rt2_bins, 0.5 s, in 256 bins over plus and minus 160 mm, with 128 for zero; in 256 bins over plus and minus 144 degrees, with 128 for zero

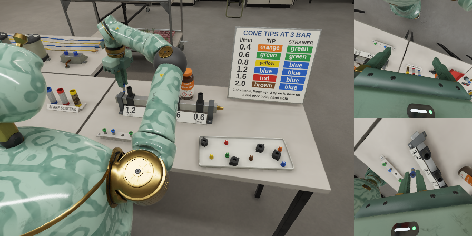R 565 -70 181, -1 1 -100, 87 -50 -1, 15. L 291 166 372, 1 1 -100, 0 100 1, 110. Base. Camera -195 -344 674, 75 6 -66, 5 -100 -4

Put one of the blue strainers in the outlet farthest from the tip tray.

0 163 127 128 128 128 128 226 128 128 128 128 128 128 0 128 128 128
